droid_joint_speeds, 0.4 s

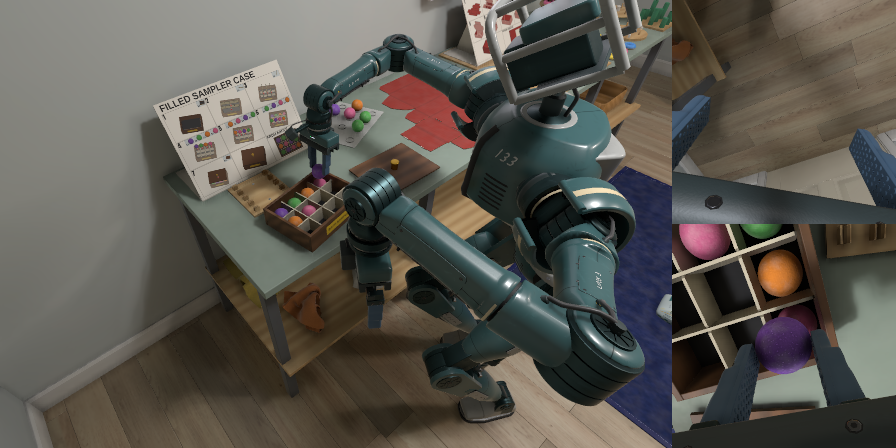R joints 100 58 -102 101 -86 81 1, 477 -284 107, 6 5 -100, 67 -75 0, 42. L joints 124 58 -102 106 -68 102 -131, 408 274 268, 0 0 -100, 0 100 0, 110. Torso joints 264. Base. Camera 473 682 842, -2 -70 -71, -100 7 -4

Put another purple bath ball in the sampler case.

[0.04, -0.42, -0.06, -0.08, 0.09, 0.05, 0.16, 0.66, 0.01, -0.01, 0.00, -0.01, 0.01, 0.01, 0.00, 0.00, -0.004, 0.000, 0.000, 0.000]
